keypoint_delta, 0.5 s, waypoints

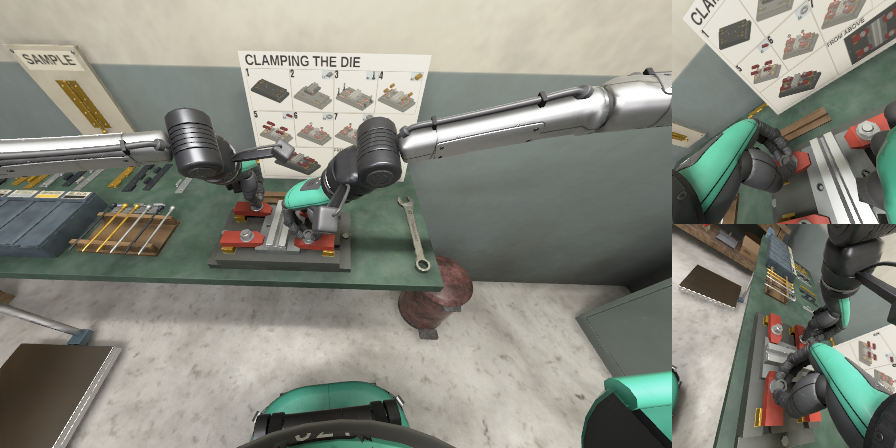R -49 342 267, 0 100 0, -90 0 43, 11, tips 15 34 123, 23 60 125, 6 61 125, -10 40 62, -21 39 56. L -171 343 354, -1 100 0, 14 0 -99, 7, tips 20 -38 122, 23 -60 124, 4 -61 124, -10 -40 61, -21 -40 55. Base. Camera 428, 1 76 65, 100 -1 0

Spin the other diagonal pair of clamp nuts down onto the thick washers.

R499499501478500493521500504t501508497i500495499m500494498r500501495l500501496 L497500500485499515519499491t492487496i499506499m502508498r500499495l500498497 B500500500
